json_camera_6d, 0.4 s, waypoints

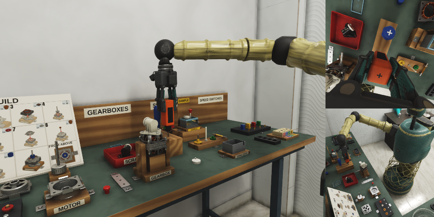R 17 -7 869, 4 99 14, 84 -10 54, 42. Base. Camera 315, -3 -99 -14
{"arm": {"position": [0.017, -0.007, 0.869], "rotation": [-0.546, -0.097, 0.832, 0.837, -0.105, 0.537], "gripper": 0.042}, "base": [0.000, 0.000, 0.000]}

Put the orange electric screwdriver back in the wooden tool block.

{"arm": {"position": [0.017, -0.008, 0.869], "rotation": [-0.546, -0.094, 0.832, 0.837, -0.103, 0.537], "gripper": 0.058}, "base": [0.000, 0.000, 0.000]}
